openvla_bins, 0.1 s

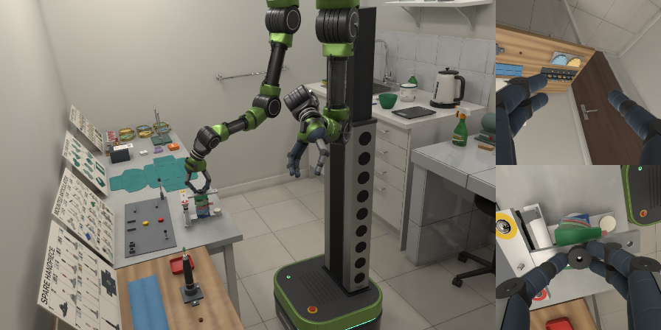R -206 103 1720, 11 91 40, 99 -15 8, 21, tips 0 -20 146, 12 17 147, -12 19 147. L 163 16 1126, -17 97 -20, 63 -5 -78, 67, tips 0 42 145, 12 -42 147, -12 -41 147. Base. Camera 1705, -8 -91 -40

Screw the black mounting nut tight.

127 129 128 132 167 146 9 128 132 127 128 125 127 128 126 127 128 128 128 128 128 128 136 128 128 128 128 128 128 128 128 128 128 128 128
